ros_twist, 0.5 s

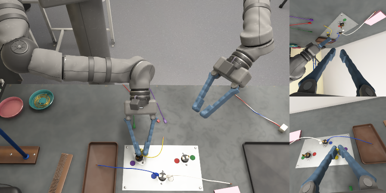R 650 50 50, 76 -20 -61, -26 -97 0, 3. L 631 238 175, 38 -75 -54, 93 28 25, 16. Camera 950 -39 805, -54 17 -82, 30 95 0

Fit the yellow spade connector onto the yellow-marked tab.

right_twist: {linear: {x: 0.000, y: 0.000, z: 0.004}, angular: {x: 0.00, y: -0.01, z: 0.00}}
right_gripper: {position: 0.018}
left_twist: {linear: {x: 0.000, y: 0.000, z: 0.000}, angular: {x: 0.00, y: 0.00, z: 0.00}}
left_gripper: {position: 0.016}
